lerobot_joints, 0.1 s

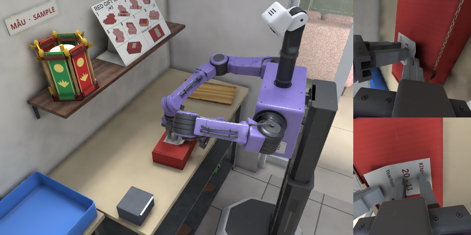R joints 87 6 77 72 -61 -92 6, 518 38 888, 0 0 -100, 100 -4 0, 28. L joints 100 15 49 126 -125 -100 72, 448 39 898, 82 -3 -58, -58 2 -82, 0. Torso joints 777. Base. Camera 76 1105 1947, 28 -72 -63, -94 -34 -3
{"right_j1.pos": 87.3, "right_j2.pos": 6.0, "right_j3.pos": 77.1, "right_j4.pos": 72.3, "right_j5.pos": -61.3, "right_j6.pos": -91.8, "right_j7.pos": 6.1, "right_grip.pos": 30, "left_j1.pos": 100.3, "left_j2.pos": 15.0, "left_j3.pos": 48.8, "left_j4.pos": 126.1, "left_j5.pos": -125.4, "left_j6.pos": -100.4, "left_j7.pos": 71.9, "left_grip.pos": 0, "t1.pos": 776.8, "forward.pos": 0.0, "left.pos": 0.0, "turn_left.pos": 0.0}

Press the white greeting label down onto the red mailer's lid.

{"right_j1.pos": 87.1, "right_j2.pos": 6.1, "right_j3.pos": 77.0, "right_j4.pos": 72.4, "right_j5.pos": -61.7, "right_j6.pos": -91.4, "right_j7.pos": 6.0, "right_grip.pos": 30, "left_j1.pos": 100.4, "left_j2.pos": 15.1, "left_j3.pos": 48.9, "left_j4.pos": 126.2, "left_j5.pos": -125.4, "left_j6.pos": -100.5, "left_j7.pos": 71.9, "left_grip.pos": 0, "t1.pos": 776.5, "forward.pos": 0.0, "left.pos": 0.0, "turn_left.pos": 0.0}
